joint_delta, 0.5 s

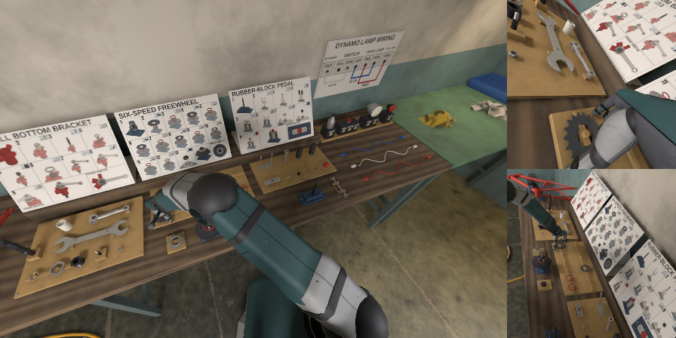R joints -62 59 80 3 -2, 373 612 26, 2 0 -100, 45 89 1, 62, tips 15 -6 124, 15 99 126, 7 44 74. Torso joints 669. Base. Camera 17 181 796, 64 7 -77, 10 -99 0

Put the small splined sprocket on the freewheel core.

R500503499498500487t500511500i500493499m500500499 B500500500
